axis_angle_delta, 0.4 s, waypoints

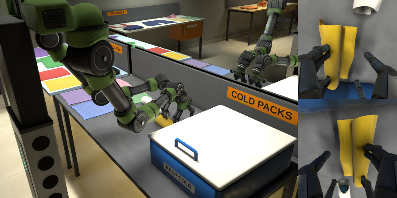R 655 -65 869, 0 0 -100, -100 1 0, 85, tips 0 -52 145, 12 51 146, -12 50 146. L 663 51 870, -1 0 -100, 100 -1 -1, 85, tips 0 51 145, 12 -50 146, -12 -50 146. Base. Camera -263 -1050 1644, 52 74 -42, 81 -58 -4

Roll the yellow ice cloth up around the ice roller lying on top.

right position: 1.3 -0.1 -0.3; rotation: 0.02 -0.99 0.10 0.2; gripper: 8.5; thumb: 0.0 0.0 0.0; index: 0.0 -0.1 0.0; middle: 0.0 0.0 0.1
left position: 1.2 0.0 -0.3; rotation: -0.02 -0.98 0.21 0.2; gripper: 8.5; thumb: 0.0 -0.1 0.1; index: 0.0 0.1 0.0; middle: 0.0 0.0 0.1
base: 0.0 0.0 0.0
